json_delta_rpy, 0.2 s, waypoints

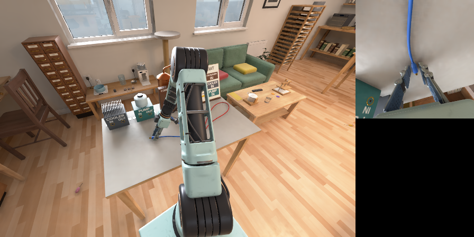R 534 -66 29, 12 40 -91, -96 29 0, 29. Base. Camera -10 92 703, 62 -38 -69, -52 -85 0

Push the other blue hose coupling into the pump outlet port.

{"arm": {"position": {"x": 0.3, "y": -0.2, "z": -2.3}, "rotation": {"roll": -0.1, "pitch": 0.0, "yaw": 0.0}}}
